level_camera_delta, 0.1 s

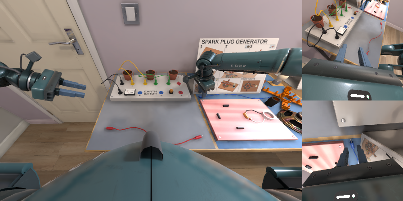R 289 402 408, 30 95 7, -19 -1 98, 26. L -279 279 297, 80 55 24, 29 1 -96, 36. Base. Head 0 49. Camera 439, 0 75 66, 100 0 0

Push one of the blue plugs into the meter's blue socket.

R500501499500500500493
